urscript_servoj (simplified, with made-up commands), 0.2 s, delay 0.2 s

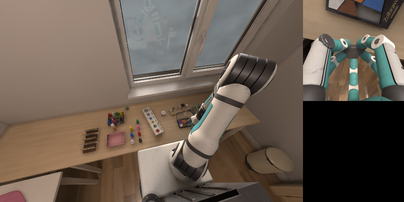R joints 47 27 134 1 19 82, 310 -262 107, 0 1 -100, -63 -77 0, 29, tips 0 -22 146, 22 -7 146, 13 18 146, -13 19 146, -22 -7 146. Torso joints 746. Base. Camera 16 168 908, 62 -14 -77, -21 -98 0
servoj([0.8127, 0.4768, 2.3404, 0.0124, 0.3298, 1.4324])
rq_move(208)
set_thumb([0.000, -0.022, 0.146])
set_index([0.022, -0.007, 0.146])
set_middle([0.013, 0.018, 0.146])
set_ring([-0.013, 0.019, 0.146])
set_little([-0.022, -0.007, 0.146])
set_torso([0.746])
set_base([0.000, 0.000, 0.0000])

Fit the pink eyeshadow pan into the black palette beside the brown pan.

servoj([0.8135, 0.6234, 2.2961, 0.0210, 0.2234, 1.7043])
rq_move(232)
set_thumb([0.000, -0.018, 0.144])
set_index([0.016, -0.003, 0.143])
set_middle([0.010, 0.013, 0.143])
set_ring([-0.009, 0.012, 0.143])
set_little([-0.014, -0.005, 0.143])
